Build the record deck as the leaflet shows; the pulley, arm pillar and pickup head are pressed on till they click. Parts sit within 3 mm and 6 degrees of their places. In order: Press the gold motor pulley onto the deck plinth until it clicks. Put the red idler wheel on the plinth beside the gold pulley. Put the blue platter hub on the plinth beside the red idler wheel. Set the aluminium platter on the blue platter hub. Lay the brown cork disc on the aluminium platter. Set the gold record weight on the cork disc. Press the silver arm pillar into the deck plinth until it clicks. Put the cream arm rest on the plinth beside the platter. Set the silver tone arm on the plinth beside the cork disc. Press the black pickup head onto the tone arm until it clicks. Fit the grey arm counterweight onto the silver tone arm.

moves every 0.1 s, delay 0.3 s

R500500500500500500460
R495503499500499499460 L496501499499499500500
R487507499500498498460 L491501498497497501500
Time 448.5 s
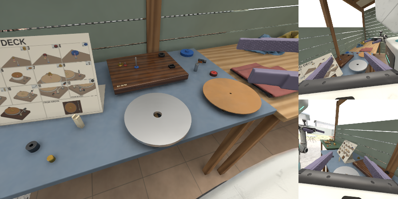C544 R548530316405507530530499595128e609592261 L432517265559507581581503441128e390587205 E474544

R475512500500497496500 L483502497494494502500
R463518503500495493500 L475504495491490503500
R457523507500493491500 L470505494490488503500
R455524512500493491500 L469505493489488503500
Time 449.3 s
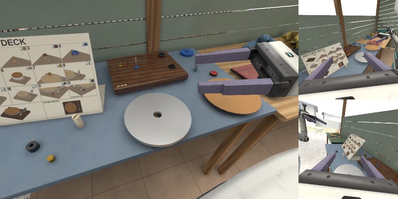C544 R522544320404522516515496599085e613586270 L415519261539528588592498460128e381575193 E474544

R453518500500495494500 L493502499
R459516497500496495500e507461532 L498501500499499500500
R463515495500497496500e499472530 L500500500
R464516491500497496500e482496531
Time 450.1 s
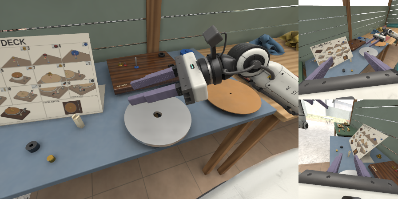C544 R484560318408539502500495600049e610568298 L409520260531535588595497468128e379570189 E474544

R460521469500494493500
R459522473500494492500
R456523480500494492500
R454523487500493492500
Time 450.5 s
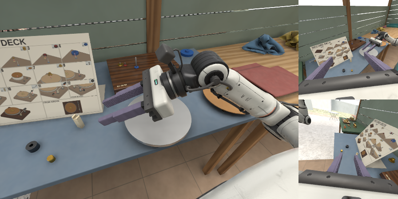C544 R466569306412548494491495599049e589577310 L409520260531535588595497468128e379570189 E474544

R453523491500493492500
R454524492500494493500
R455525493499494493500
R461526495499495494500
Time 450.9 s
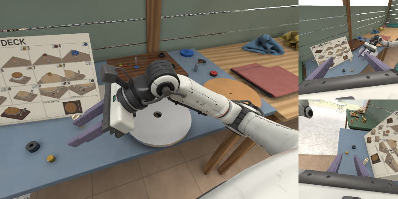C544 R446579300420558486480497598049e563580316 L409520260531535588595497468128e379570189 E474544

R471525496500497496500
R481522498500498498500
R489516499
R495510499500500500500
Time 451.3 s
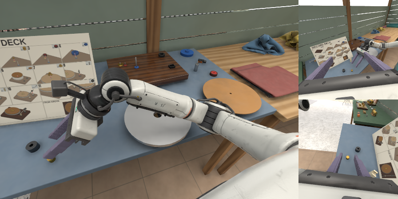C544 R429590297427565479473500596049e546579316 L409520260531535588595497468128e379570189 E474544

R499504500
hold
hold
hold
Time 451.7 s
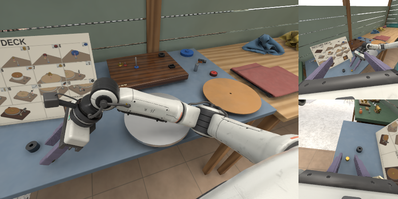C544 R426595296428566479472500596049e543581314 L409520260531535588595497468128e379570189 E474544

R498504500
R496509499
R494513498
R494515498
R495512498
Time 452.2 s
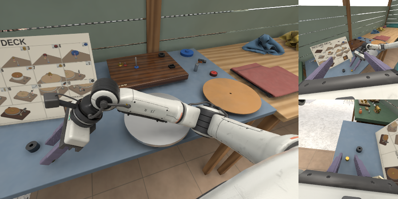C544 R425596296428566479472500596049e543582314 L409520260532535588595497468128e379570189 E474544

R497507499
R499503500
R500501500
hold
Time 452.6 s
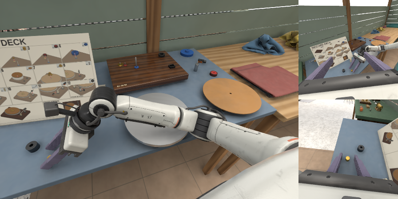C544 R423602295428566479472500596049e542583312 L409520260532535588595497468128e379570189 E474544

R500500500500500500460
R500500500500500500460
R500500500500500500460
hold
R500500500500500500466
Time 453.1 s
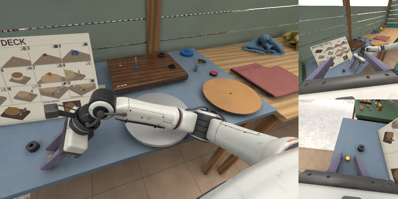C544 R423602295428566479472500596049e542583312 L409520260532535588595497468128e379570189 E474544

hold
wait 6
R503494503500501500500
R508488508500502500500
R519486519500505500500
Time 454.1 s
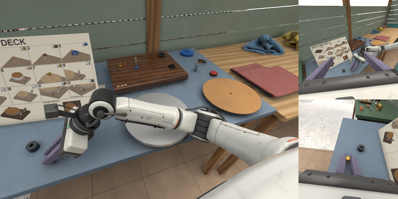C544 R423602295428566479472500596017e542583312 L409520260532535588595497468128e379570189 E474544

R529488529500508500500
R534489534500509500500
R536489536500509500500
R537489537500510500500
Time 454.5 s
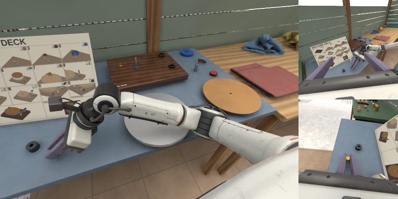C544 R429598301426566483478500597017e550582315 L409520260532535588595497467128e380570189 E474544

R537489536500510499500
R537489536500510499500e533494499
R537489537500510500500
R538490538500510500500
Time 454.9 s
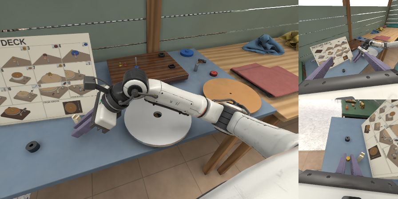C544 R445593317425565494492500600017e566579316 L409520260532535588594497467128e379570189 E474544

R537490537500510500500
R537489537500510500500
R537489537500510500500
R538489537500510500500
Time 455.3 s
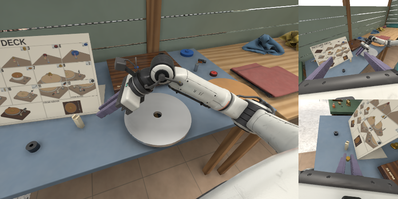C544 R462588334425565506508500600017e581575315 L409520260532535588594497467128e379570189 E474544

R538489537500510500500
R537489536500510500500
R536490535500510499500
R531491530500508499500
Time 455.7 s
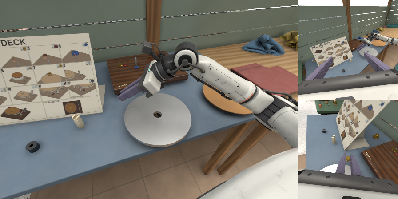C544 R478583350426565517523500597017e593569312 L409520260532535588594497467128e379570189 E474544

R525493524500507500500
R518495517501505500500
R511497511501503500500
R505498506
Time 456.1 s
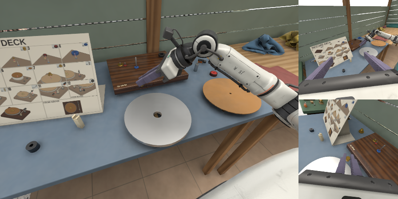C544 R493579364429566526535500594017e600564310 L409520260532535588595497467128e379570189 E474544

hold
hold
hold
B504500495
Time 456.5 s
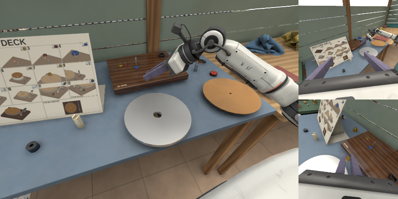C544 R497578368430565530539500592017e601563309 L409520260532535588595497468128e379570189 E474544

B514500482
B528499465
R500502502499500500500 L500501503 B540498450
R501502501 B548498441
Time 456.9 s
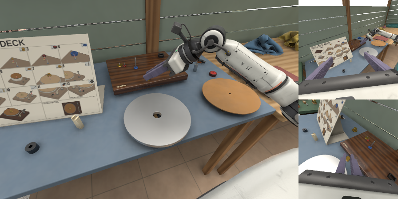C543 R497577368431565530539499592017e601563310 L409520260531535588595497468128e379570190 E474544

L501500502500501500500 B550497438
L500500501 B546497443
B537498454
B524499469
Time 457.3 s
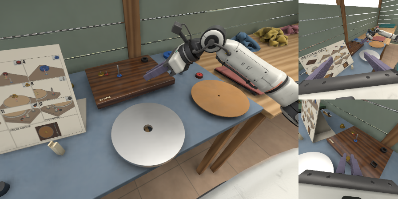C544 R498578368431566530539500592017e602563309 L410520260532535588594497467128e380570189 E474544

L500499497
R499499499 L500499496 B500500506
B498500523
R498500500 L499500499500499500500 B499500537
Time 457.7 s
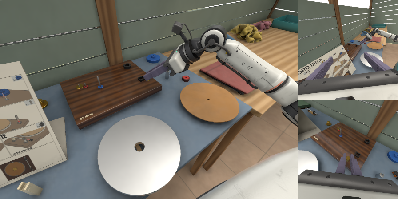C544 R498578368430566529539500592017e602563309 L410520260532535588594497467128e380570189 E474544

B500500549
R499499499 L500500499 B501500559
B501500566
R499500500 B500500570
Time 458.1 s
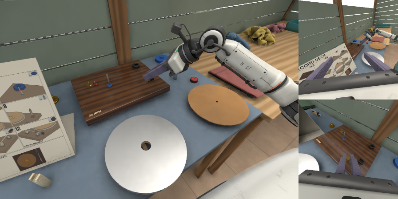C544 R497578368430566529539500592017e601563310 L409520259532535588595497467128e379570189 E474544

B500500570
B500500568
B500500562
B500500552
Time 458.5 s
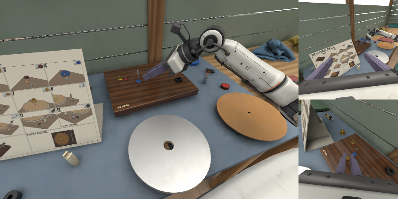C544 R497578368431566529539500592017e601563310 L409520259532535588595497467128e379570189 E474544

B500500540
R501500500 B500500527
L500500501 B500500513
R502500500
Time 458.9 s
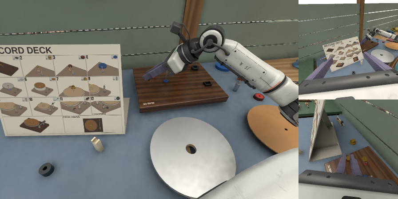C544 R497578368431566529539500592017e601563310 L409520259531535588595497468128e380570189 E474544

L501500501
hold
hold
R502501507
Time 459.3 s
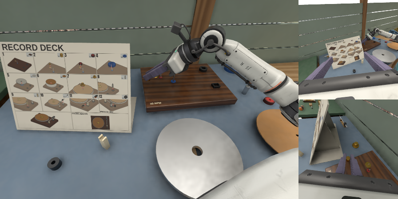C544 R497578368431566529539500592017e601563309 L409520260532535588594497467128e379570189 E474544

R505502516
R508504526
R511506535
R513506540
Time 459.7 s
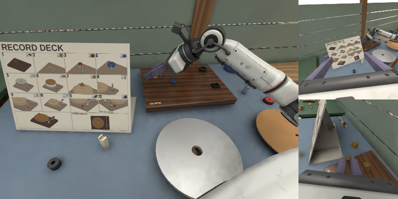C544 R498578371430566529539500592017e600563310 L410520260532535588595497467128e379570189 E474544

R513506540
R511507534
R508509526
R505510515
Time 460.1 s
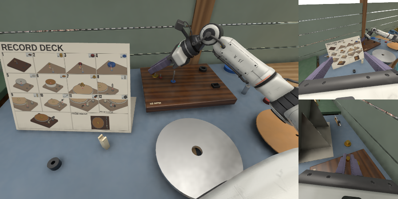C544 R503581388430566529538501592017e595564314 L410520260531535588595497467128e379570189 E474544

R502509506
R501506501
hold
hold
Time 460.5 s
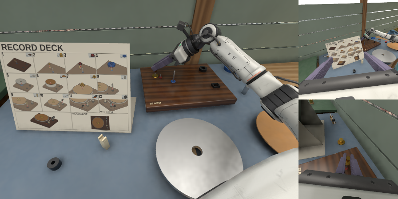C544 R506585395430566529539500592017e591564315 L410520260531535588595497467128e379570189 E474544

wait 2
R499503500
R499506500
R499508500
R500508500
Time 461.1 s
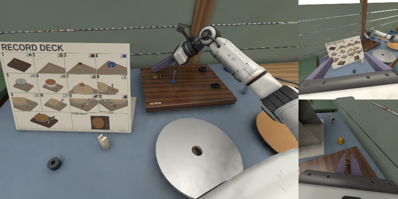C544 R506586395431566529539500592017e591565315 L410520260532535588595497467128e379570189 E474544

R500509500
R500509500
R500506500
hold
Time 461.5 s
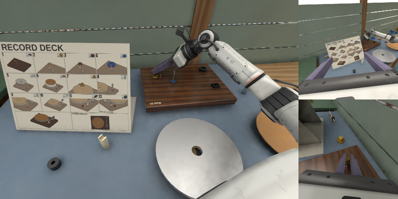C544 R506589395431566529539500592017e592566315 L410520260532535588595497467128e379570189 E474544

hold
R501506500
R501508499499500498500
R502511499
R502514499498499497500
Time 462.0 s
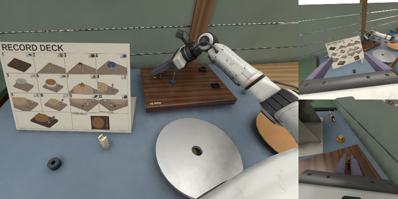C544 R505590395430565530539500592017e592567314 L410520260532535588595497467128e379570189 E474544

R503517498497499497500
R503519498497500496500
R504522498497500495500
R504524497
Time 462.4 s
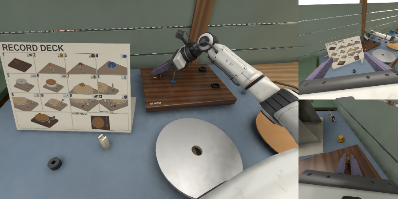C543 R506590396430565529539500592017e591567315 L410520260532535588594497467128e380571190 E474544

R504524497496499495500
hold
hold
R503516498497500496500
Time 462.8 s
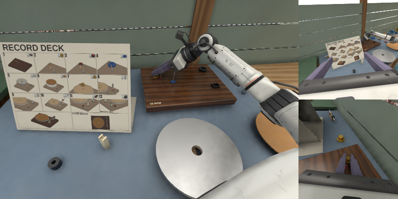C543 R506591396430565529539500592017e592567315 L410520260532535588594497467128e380571190 E474544

R502509499498500498500
R501503499499500499500
R500498500500501500500
R500496500
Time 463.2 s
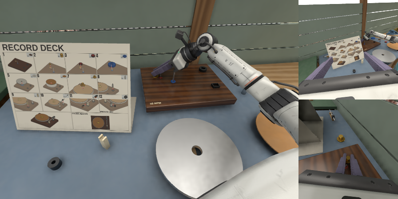C544 R506591396430566529538500592017e591567315 L410520260532535588595497467128e380570189 E474544

hold
hold
R500498500500500501515
R500500500
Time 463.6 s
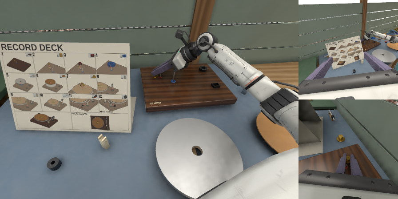C544 R505591395431566530539500592017e592566314 L410520260532535588595497467128e379570189 E474544

hold
hold
hold
hold
hold
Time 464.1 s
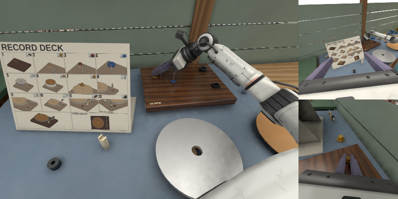C544 R505591395430565530539500592029e592566314 L410520260532535588595497467128e379570189 E474544

hold
hold
hold
R503493499
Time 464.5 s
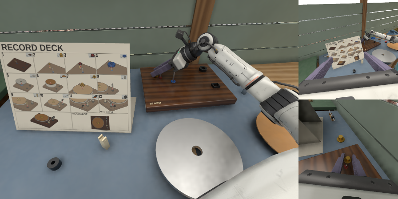C544 R505591395430565530539500592032e592567314 L410520260532535588595497467128e379570189 E474544

R508484496500499500538
R519477491502498503500
R531477486502497507500
R540481483501499509500
R542486482500503508500
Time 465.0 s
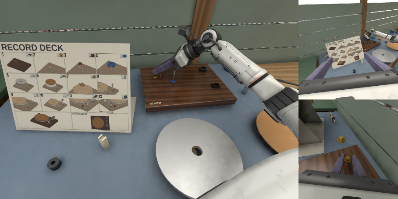C544 R510585393429564529538500593032e596564313 L410520260532535588594497467128e380570189 E474544

R535491485499505506500
R527494489499505504500
R523497491499504503500
R522498490499504502500e519485479
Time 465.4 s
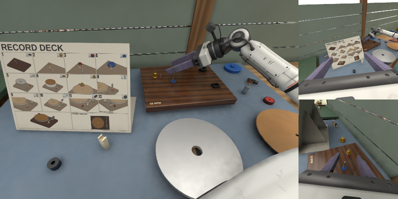C544 R527578386423555532541503591070e613559300 L410520260532535588594497467128e379570189 E474544

R522498490498505502500e515494479
R522500491498506502500e509511479
R523500491498506502500e504524479
R525500491498506502500e501527479
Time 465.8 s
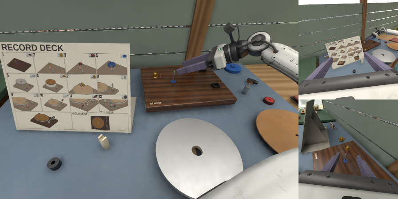C544 R537577382424553537547507588070e622553291 L410520260532535588594497467128e379570189 E474544

R533500489498509502500
R543501485498513502500
R549502483497515502500
R551503484497515502500
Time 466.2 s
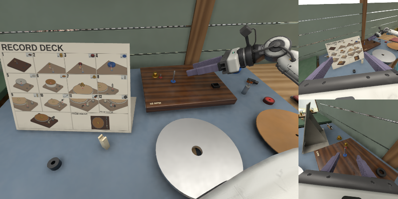C544 R549577377426551544557511582070e623565280 L410520260532535588594497467128e380570189 E474544

R551505485497515501500
R551507485498516500500
R551508486498516499500
R551509486498516499500
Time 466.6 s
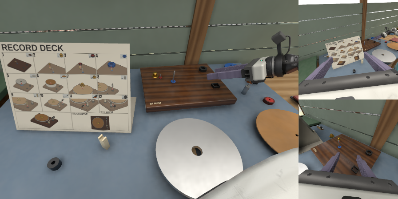C544 R571578370437551558574515566070e622576263 L410520260532535588594497467128e380571189 E474544

R551509487499516499500
R552511488500517498500
R552513489501516496500
R552513490502516496500
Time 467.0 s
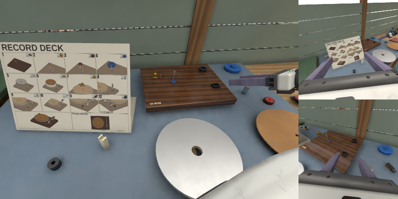C544 R594582364454553571588515546070e619581250 L410520260532535588594497467128e380571189 E474544

R552515492503516495500
R550516493504515494500
R544515495505512494500
R535513497504510495500
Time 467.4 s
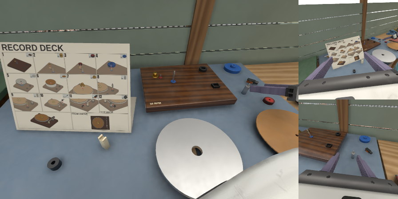C544 R617588359476553581597509523070e615585239 L410520260532535588594497467128e379570189 E474544

R522512500503507496500
R509511503
R503507503
hold
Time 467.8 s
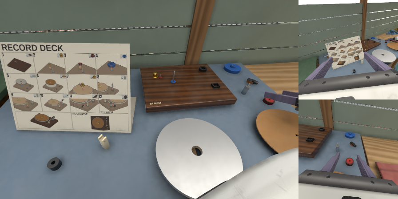C544 R632593358492549587600501509070e610589235 L410520260532535588595497467128e379570189 E474544

hold
R500505502
R500510504
R500514506500501500500
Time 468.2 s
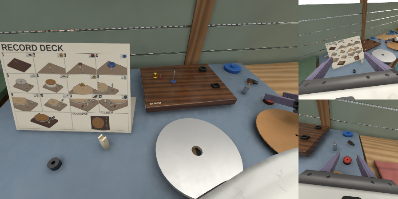C544 R633595358493548587600500508070e610589235 L410520260532535588595497467128e380570189 E474544

R500515507
R500512506
R500508504
R500504502
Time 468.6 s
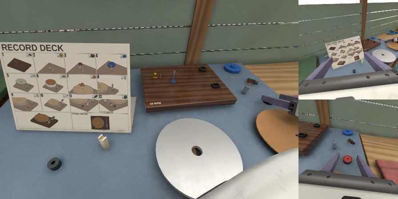C544 R633601361494548587600500507070e608591236 L410520260532535588595497467128e380570189 E474544

hold
hold
R500499500500500500460
R500499500500500500460
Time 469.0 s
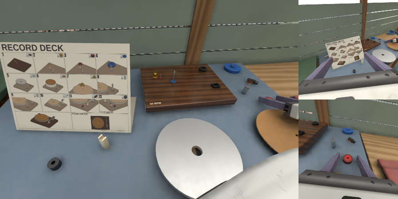C544 R633603362494548587600500507070e608591237 L410520260532535588595497467128e380570189 E474544

R500500500500500500460
R500500500500500500460
R500500500500500500461
hold
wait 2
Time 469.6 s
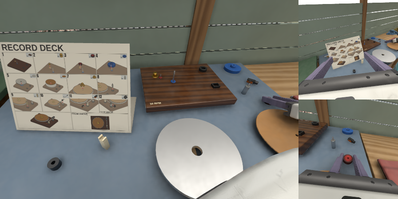C544 R633603362494548587600500507039e608591237 L410520260532535588595497467128e380570189 E474544

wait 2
R495493501500500502500
R488484501499500504500
R474478503499499507500
R461476506499498510500
R454476508499496511500
R450477510499494510500
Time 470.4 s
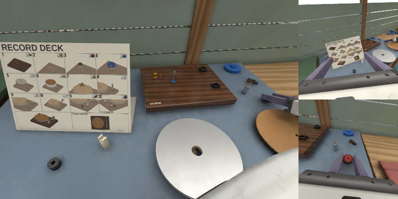C544 R629598362492549587600504507039e609591238 L410520260532535588595497467128e379570189 E474544

R448479512500492508500
R448481512500490506500
R448481513500489505500
R448482514500488503500
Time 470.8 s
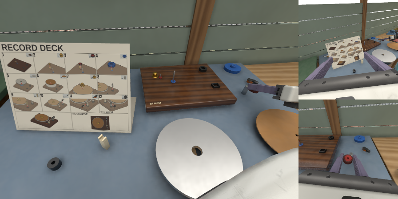C544 R608588366479548585597519513039e611590242 L410520260532535588595497467128e379570189 E474544

R448484514501487502500
R448485514501486501500
R448486515501485500500
R447488515501485500500
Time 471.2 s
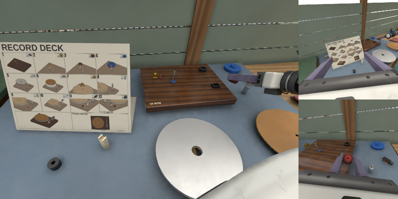C544 R582579373460546579591525532039e615587255 L410520260531535588595497467128e380570189 E474544

R447489515501485499500
R447490516502484498500
R447492516502484497500
R448495515503484497500
